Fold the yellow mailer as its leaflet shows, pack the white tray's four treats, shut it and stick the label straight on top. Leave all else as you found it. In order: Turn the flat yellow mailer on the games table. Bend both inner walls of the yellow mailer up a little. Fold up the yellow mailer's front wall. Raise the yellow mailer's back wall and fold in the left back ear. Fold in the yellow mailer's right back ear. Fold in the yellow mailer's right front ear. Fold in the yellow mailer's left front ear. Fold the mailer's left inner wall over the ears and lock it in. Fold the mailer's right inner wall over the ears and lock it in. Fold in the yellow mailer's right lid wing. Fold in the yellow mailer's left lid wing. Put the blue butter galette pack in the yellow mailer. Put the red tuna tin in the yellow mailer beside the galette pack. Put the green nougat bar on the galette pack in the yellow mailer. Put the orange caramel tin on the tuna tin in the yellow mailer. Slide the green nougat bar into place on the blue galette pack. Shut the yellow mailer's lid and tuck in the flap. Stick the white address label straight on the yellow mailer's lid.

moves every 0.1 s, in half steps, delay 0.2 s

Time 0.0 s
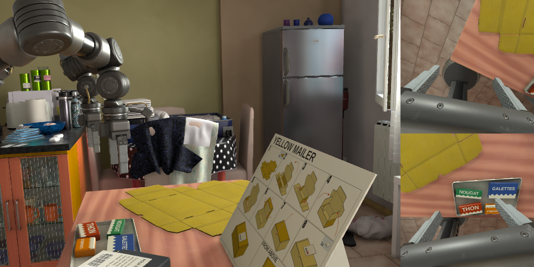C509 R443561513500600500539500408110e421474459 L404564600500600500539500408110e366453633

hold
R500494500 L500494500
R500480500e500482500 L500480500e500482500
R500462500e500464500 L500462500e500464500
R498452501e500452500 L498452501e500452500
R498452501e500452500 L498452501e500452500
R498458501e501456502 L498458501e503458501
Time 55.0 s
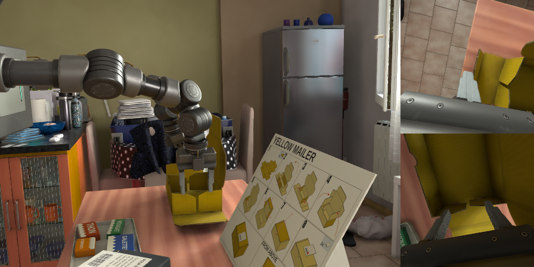C509 R493588541498598517599499516071e439500506 L485582620532595505515500401004e423499658

R497520499 L509512480465512496540
L509526488463512497531
L511526487462514495534
L513526478462514495500
L512526469464514494504
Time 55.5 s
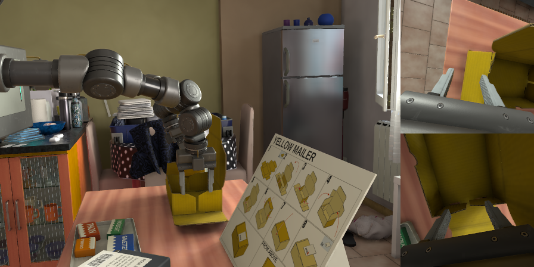C509 R493588541498598517599499516071e439500506 L487583614536591478505474404069e417506670

L500524451469512495500
L488522435476508496489e490534503
L490512429
L502504433503500501490
L512498439513496502500
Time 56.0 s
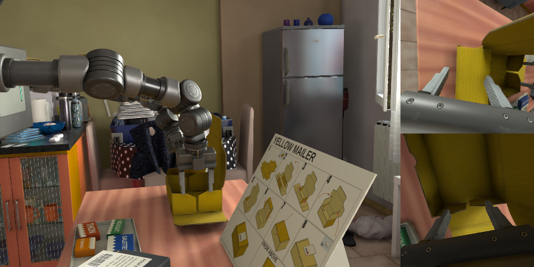C509 R493588541498598517599499516071e439500505 L486588602536579451495450414070e414515672

L513502445515494502500
L511500468511496503500
hold
hold
hold
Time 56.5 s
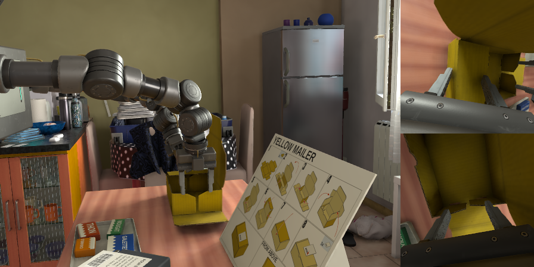C509 R493588541498598517599499516071e439500506 L488587591536584459498457410061e420513661

hold
L506506499516494504496
L508510498530490507492
L510514497539488507500
L507518500541486506490
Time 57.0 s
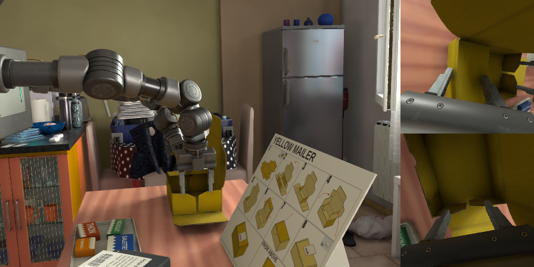C509 R493588541498599517599499516071e439500506 L488587591536587465501463407060e423511656

L508520505541486506500
L506524506536486506493
L506528506528490504500
L503532505518494503500
L503534505
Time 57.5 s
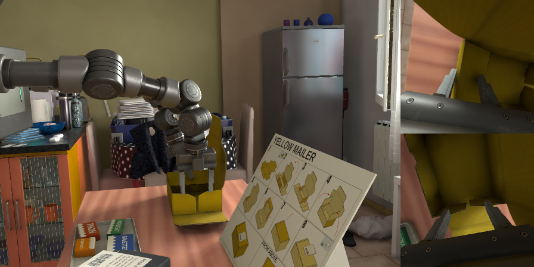C509 R493588541498598517599499516072e439500506 L489591592533595499513495401041e428508635

L503534505e500512488
L504536502
L503538501
L502538499
L503534501500500500489
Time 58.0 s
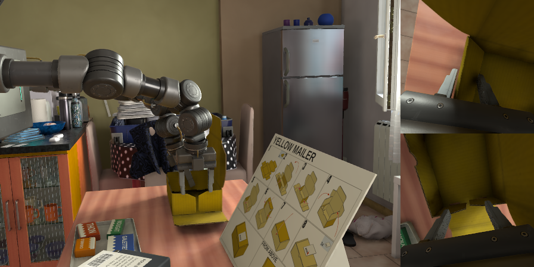C509 R493588541498598517599499516071e439500506 L489599593532595505515500401041e428512631

L501522506501500497500
L502508511501500495479
L501502513502500487500
L502500515502500480500
hold
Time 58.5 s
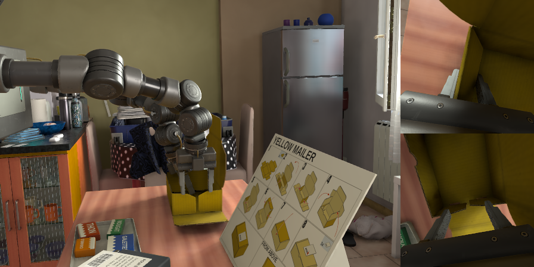C509 R493588541498598518599499516071e439500506 L488604593533594505514501401034e428515632

L509500511501500486500
L511500510
hold
L511500510502502485500
L511500510504502472500
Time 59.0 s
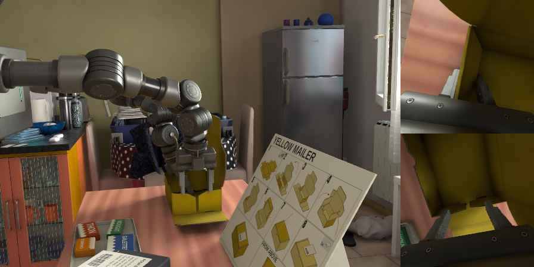C509 R493588541498598518599499516072e439500505 L487604594536593506515501401033e427515633

L511500510506502459500
L512506512504502460500
L514512512
L517514513
L517516516
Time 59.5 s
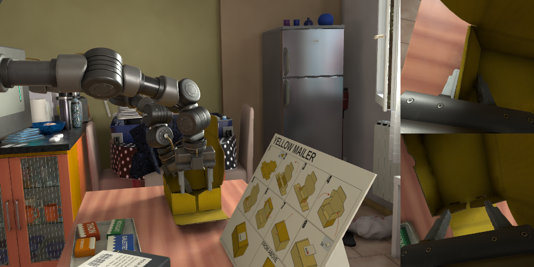C509 R493587541499598518599497517071e439499504 L486603595544590508516501401032e427516636

hold
L517516516e493512527
L518524515e494512525
L520532514
L521538515
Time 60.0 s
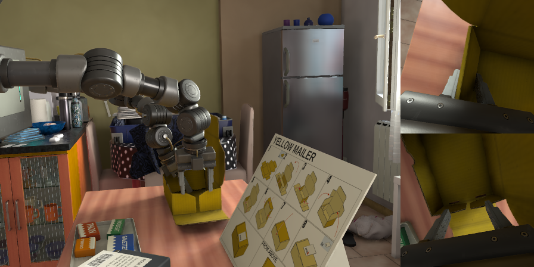C509 R493588541499598518599498516072e439499504 L486603595544590508516501401031e427515636

L521544515
L522544517
hold
hold
hold
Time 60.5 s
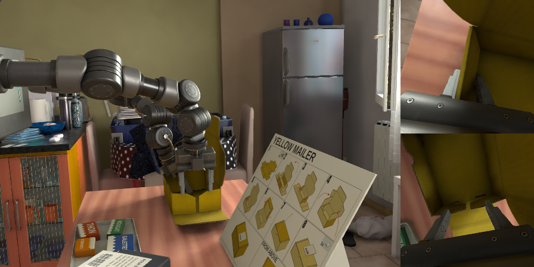C509 R493588541499598518599498516072e439500506 L487603595543590508516501401030e427515636

L521522504501504486510
L521504492498504501506
L522504487495504510500
L519510493495502515472
L509506504497502511500
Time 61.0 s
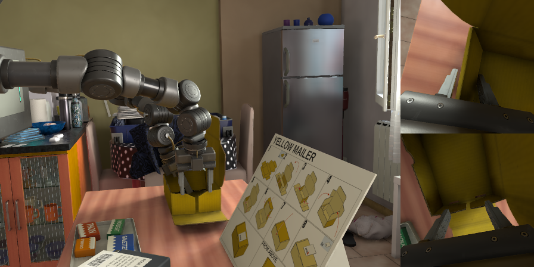C509 R493588541498599517599499516071e439500505 L488603594536593507516501401038e427515632

L502504511
L502502511498502501490
L503502510498500501490
L502502508498500501490
L501500506498500501490
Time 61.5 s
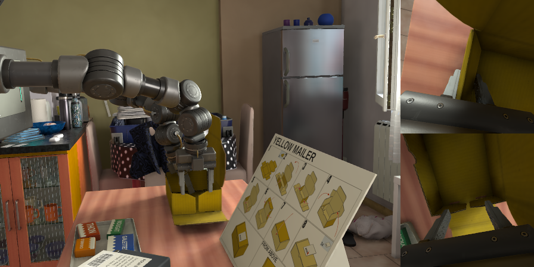C509 R493588541498598518599499516072e439500505 L489604595532595505515501401029e428515632

hold
hold
hold
hold
hold
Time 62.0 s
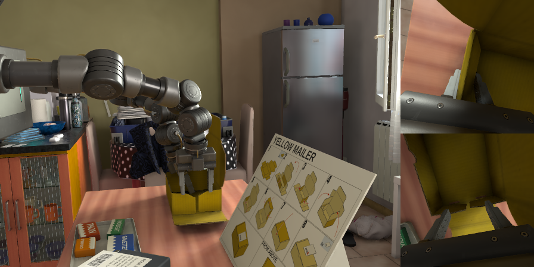C509 R493588541498598518599499516072e439500505 L488604595532595505515500401028e428515632

L503500498502500487510
L504498488503500477506
L504502488500500493500
L504510495497500514475
L503508505498500515500e505490481
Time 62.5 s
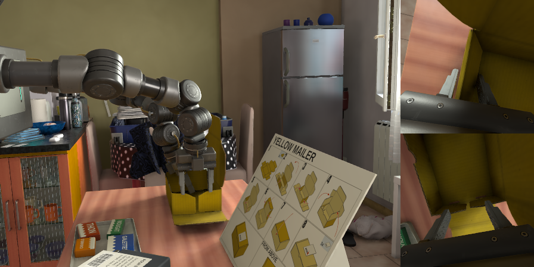C509 R493588541498598517599499516072e439500505 L488603594538592506514500401038e427515634

L502504515e502490503
hold
L501502513
L502502508500500500490
L504502507498500501490
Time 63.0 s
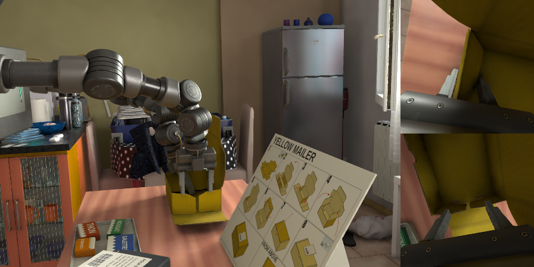C509 R493588541498598518599499516072e439500505 L488604595532595505514501401033e428514632

L503502505498500501490
L503502505500500500490
hold
hold
hold
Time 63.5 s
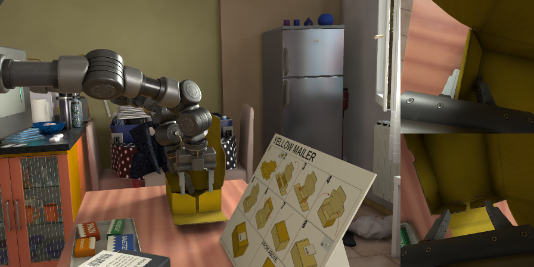C509 R493588541498598518599499516072e439500505 L488604595532595505514501401032e428514632

hold
L504498495501500486510
L505498485503500477506
L507500481501500490500
L507508489498500508475
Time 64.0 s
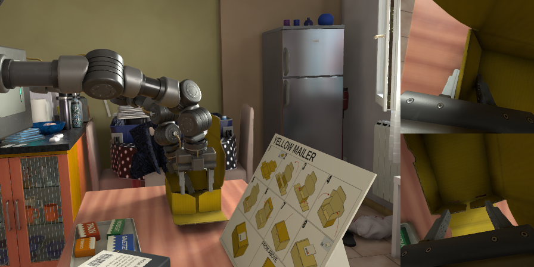C509 R493588541498598517599499516072e439500505 L488603595537593506515500401038e427514634

L505508501497500514500
R498520497 L501506506497502507490
L501506506498502504490
L501504506499500503490
R497520499 L502502503498500501490
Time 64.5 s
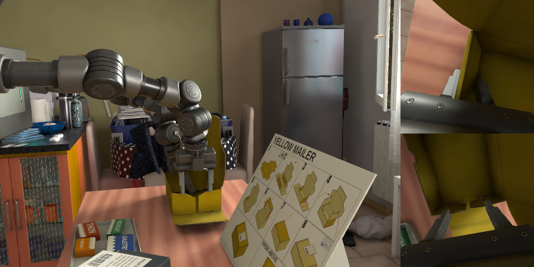C509 R493588541498598518599499516072e439500505 L489604595532594506515501401028e428514632

L502502503498500501490
L501502502498500501490
hold
hold
hold
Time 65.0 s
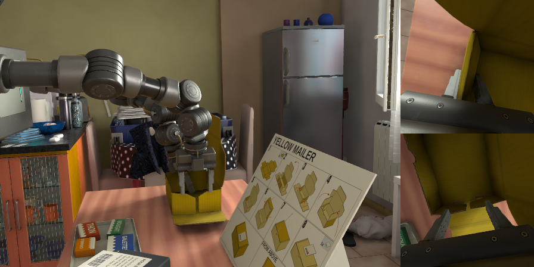C509 R493588541498598518599499516072e439500505 L488604596532594505515501401026e428515632

hold
hold
L503502501503500475500
L503500498506500452490
L503502498506500452500
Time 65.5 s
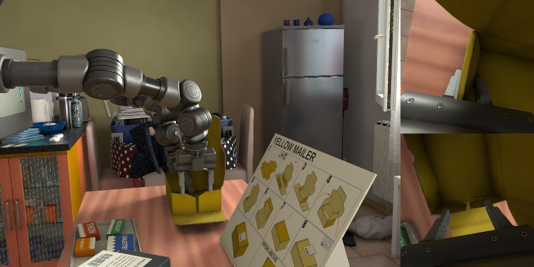C509 R493588541498598518599499516072e439500505 L488604596535594506515501401026e427515634

L508510498503504466490
L508516498503508477490e495510522
L509518499501508478490e495508522
L509518499501508478490e494510525
L509520499
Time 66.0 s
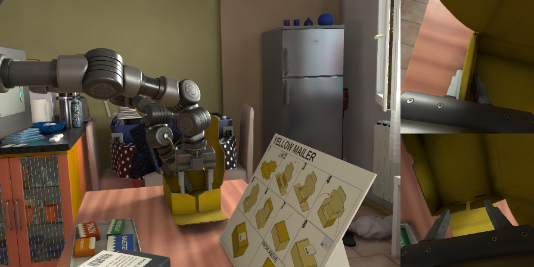C509 R493588541499598518599498516072e439499505 L487603597545589509518501402021e427515638

L511526498
L513534499
L513540499
L515546498
L514546501
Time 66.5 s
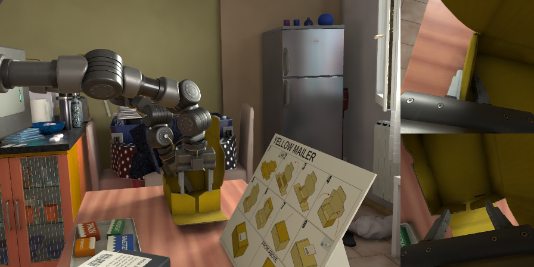C509 R493588541498598518599499516072e439500505 L488603597545589509517501402020e427515637

L514548501502506480490
hold
L513548499500506481500
L512548497501506483491
hold
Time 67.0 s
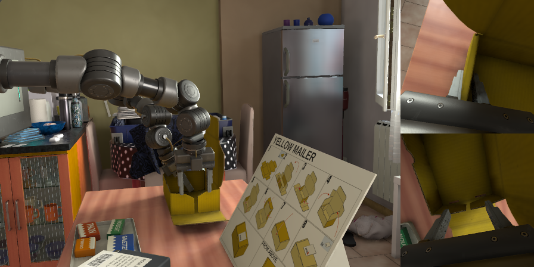C509 R492588541498598517599499516072e439500506 L488603597547588509517501402017e427516638

L513548494500508484492
hold
L513548494501506486500
L512544493502506487506
L512528488500504500500
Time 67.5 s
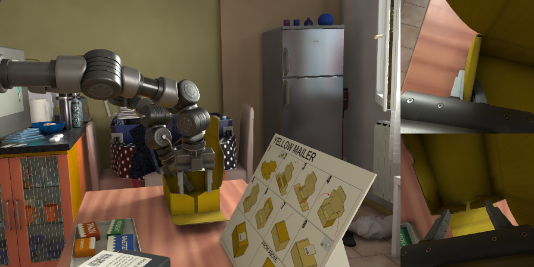C509 R492588541498599517599499516072e439500506 L488603598548587509517500401013e426516639

L508510483497504514500
L511504484496502521500
L513508490497502523493
L508506493498502515500
L505506497
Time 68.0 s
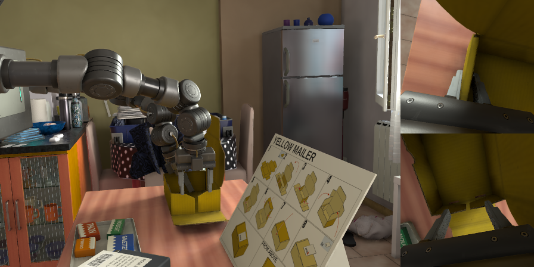C509 R493588541498599517599499515071e439500505 L488603596534594506515501401021e427515634

L505506492498502501492
R500520500 L505506492500502500493
L505506490500502500494
L505506490500500500495
L505506490498500501495
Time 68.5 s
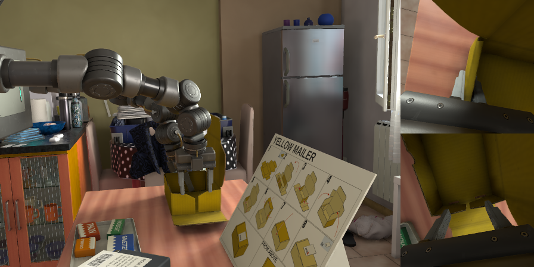C509 R493588541498599517599499515072e439500505 L488603597532595506515501401009e427515633

L505506490498502501495
hold
L505506490500502500500
hold
hold
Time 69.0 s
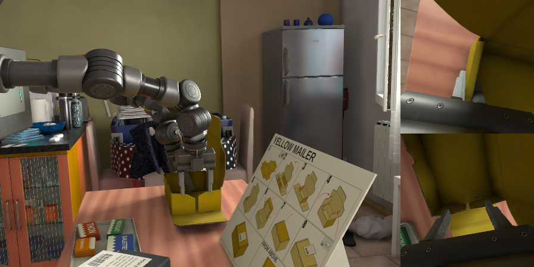C509 R493588541498599517599499515071e439500505 L488603597532595506516501401009e427515633

hold
hold
L505510492502502473504e495506531
L504512495505502450500
L504520495506502456500
L506530494503504475500
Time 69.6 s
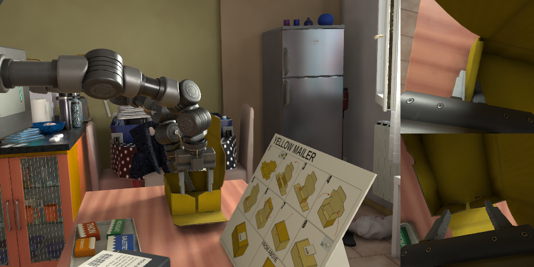C509 R493588541498598517599499516071e439500505 L488603597544590508516500401009e427515638

L509538492
L509544495
L509546495
hold
hold
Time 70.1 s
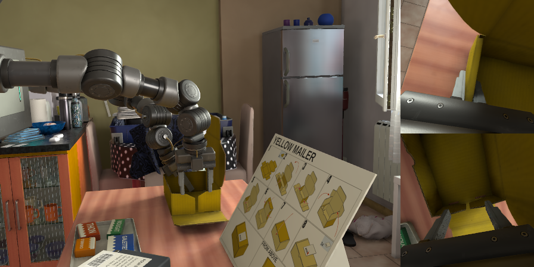C509 R493588541499598517599499516072e439500506 L488603597548587508517500401009e426516639

L507546496503506486510
hold
L507546496502504487497
L506544499502502487490
L506544499
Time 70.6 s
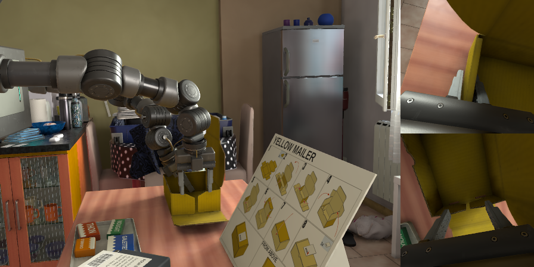C509 R493588541498598517599499516072e439500506 L489603597549587507516499401019e426516639

hold
hold
hold
hold
R503510498 L504540495503504489509
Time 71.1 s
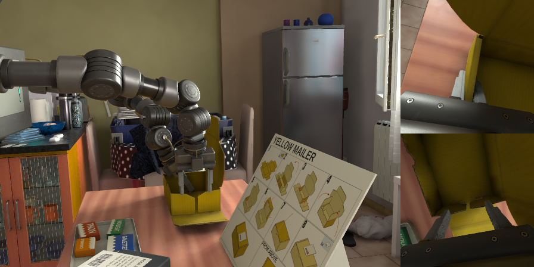C509 R493588541498598517599499516072e439500506 L489603597549587508516500401011e426516639

R504498495499502503500 L504538495
R506482487501510502500
R510470478502520499500 L503534498503500489487
R513474467502534499500 L502522499
R513486457503548501460 L499510498
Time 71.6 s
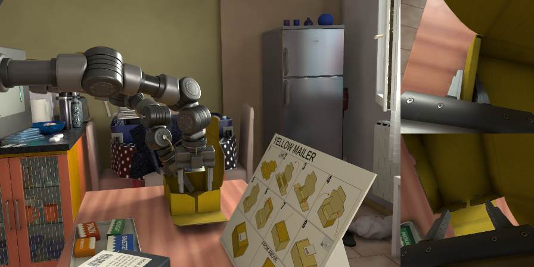C509 R493584539499598518600499509073e440497500 L489603597549587507515499401020e426516640

R515496451503554501460 L498508497
R511500449503556501460
R509504450502556499500 L499512498501500490500
R508504448502556499460e495506442 L499512498502500492497
R511508449502556499460e490504450 L499514498501500495497
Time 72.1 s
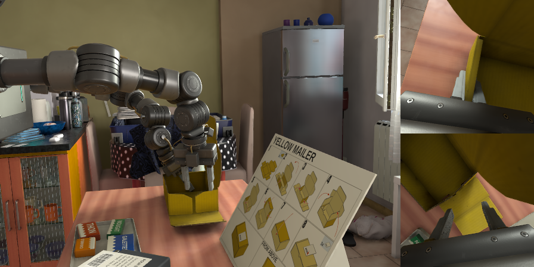C509 R496582525509598518591499459037e440497484 L489602597551586507514500401009e426516641

R511508449501558497468 L499514498501500495497
R510510452501556497500 L499514498500500493497
R512510451501556497500 L499514498500500493497
R513516452502556499500 L499514498501500495497
R514520454501556497500 L499514498501500495497
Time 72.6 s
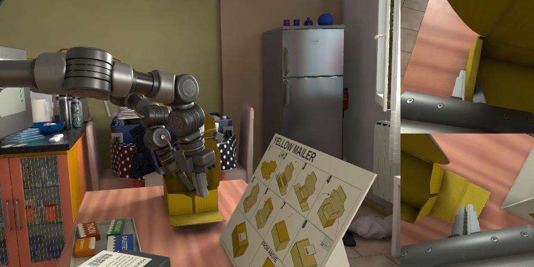C509 R499584514518598512564498423000e438499472 L489602597551586507514500401009e426516641

R516528457501556497500 L499514498500500493497
R515532463501554497500 L499514498500500493497
R514538468499540498500
R512544474499524498500
R508548483499512498500
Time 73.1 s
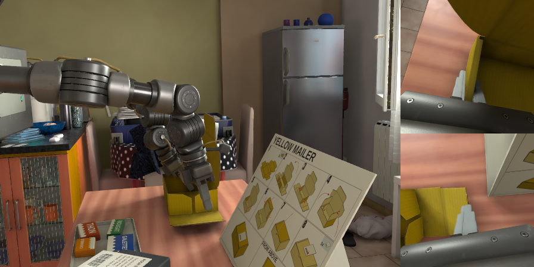C509 R502592503524597503520498402000e437506470 L489602597551586507514500401009e426516641

R507550489
R504540495
R502530499
R500516500
R500508500
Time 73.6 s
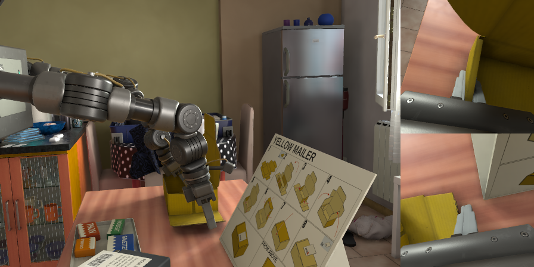C509 R503602500524597502517497401000e436513472 L489602597551586507514500401009e426516641

hold
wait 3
R500498500
hold
R500498500
L500514500
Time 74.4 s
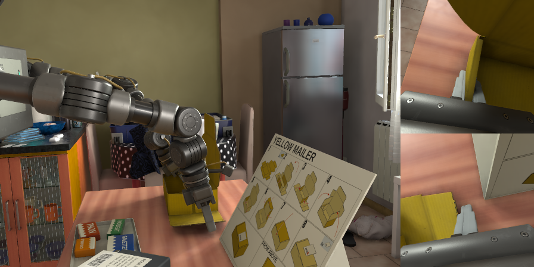C509 R503601500525597502517497401000e436513472 L488602597551586507514500401009e426516641

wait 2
R495490496501502502500
R488476491501504502500e496476474
R486488492500504500500
R488518496
R495528499
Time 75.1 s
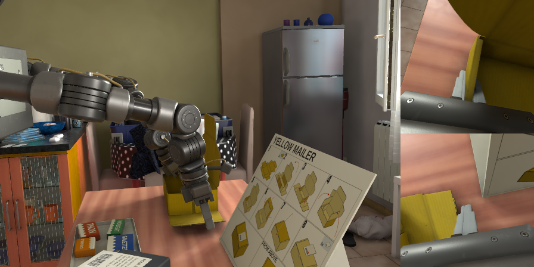C509 R501598499524597502515498401000e436510468 L488602597551586507514500401009e426516641

R500516500 L500514500
hold
hold
R498498515500502500500
R495492531
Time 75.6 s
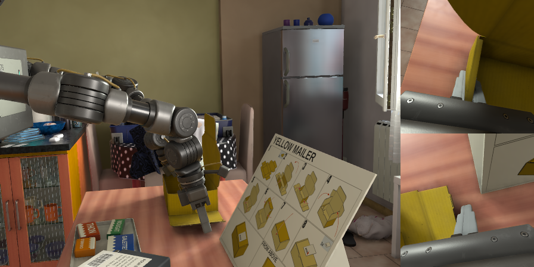C509 R500602499524597501515498401000e435512468 L488602597551586507514500401009e426516641

R493470539
R494448536
R495438543501500495500
R495438550502500492500
R494444555501500490500
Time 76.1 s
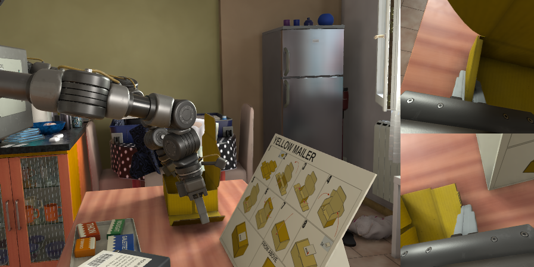C509 R499593507526597501513498401000e436508469 L488602597551586507514500401009e426516641

R495450557504500491520
R494458555512496493500e502480499
R497466549521492496540e496486479
R500490535529490501540 Le501506497
R501514521534488505540
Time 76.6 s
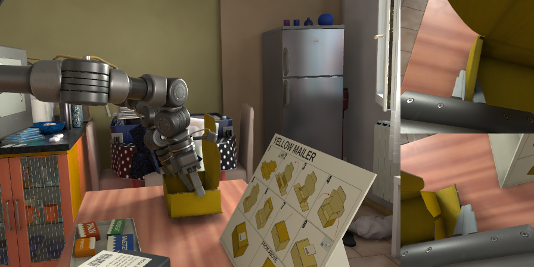C509 R497581519532594507515502401006e436502468 L488602597551586507514500401009e426516641

R507522515538486505537
R507526515538486505540
R506526522538486505500
R503524531536488506509
R484524547533490504500 L502512499502500492497
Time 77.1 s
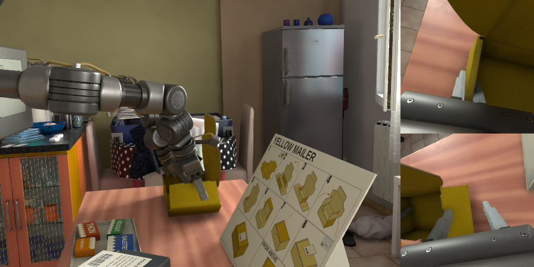C509 R497584525526589538525532409078e433511459 L488602597550586507514500401009e426515641

R469520561524492502489
R469512565510496501500 L500512500502498492497
R485502563497500499490 L501512502
R494496560487502498500 L501514502500498493500
R497496553485504498500
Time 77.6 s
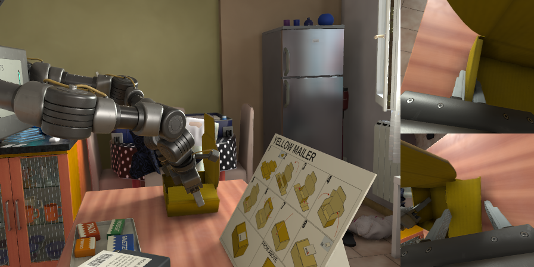C509 R493588537521580557529550419064e432518461 L488602596551586507514500401009e426515640

R499500533487504498500
hold
hold
hold
R502502499
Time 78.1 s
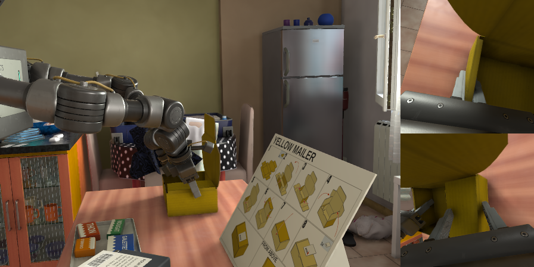C509 R492587546524584549528542414060e434517467 L488602597550586507514500401009e426515640

R503502501500500500497
R503504501488504500500
R501508502475508501493
R502510503464512498500e521468562
R504514502460514496493e521468574
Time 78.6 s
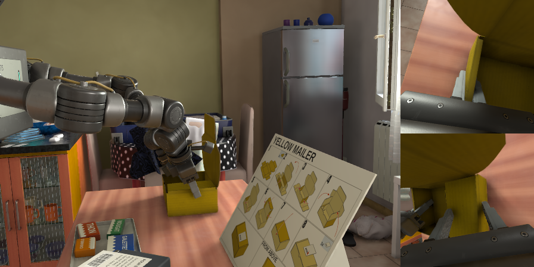C509 R492587546525587542526536410054e435515471 L488602597551586507514500401009e426515641

R506518499462514495500
R506522499462514495493
R507526496470510497500
R505528497480506498500
R504532495
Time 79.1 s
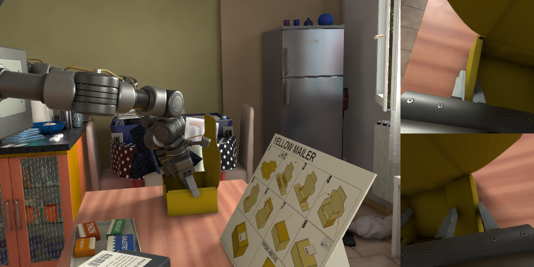C509 R492590545531594511516506402042e439510489 L488603597550587507515500401009e426515640

R502532496497502499500
R502534496
R502536499
R502538499
R502536499500500500474
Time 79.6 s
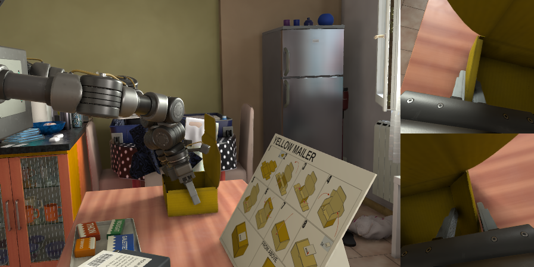C509 R493599545532595505514500401041e438514493 L488603597550586508515500401009e426515640

R502526496
R502512492500500500461
R504504491503498501500
R505502485508498502500
R505500481514496503500
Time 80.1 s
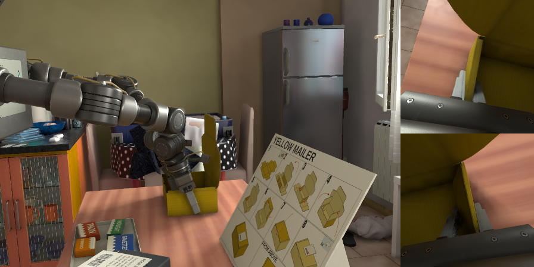C509 R493603544532595504515500401029e438517493 L488603597550586507514500401009e426515640

R505500478515496502500
R505500481510498501500
R507500484502500499500
R505498490495502499500
R506498491492504498500
